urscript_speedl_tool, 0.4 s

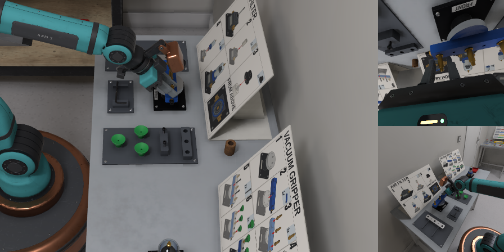R 38 1270 1296, 68 73 4, -6 0 100, 28. Camera 1370, 5 74 67, 100 -7 0

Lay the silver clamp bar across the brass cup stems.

speedl(in_tool([0.000, 0.000, -0.011, 0.00, 0.00, 0.00]), a=5)
rq_move(191)
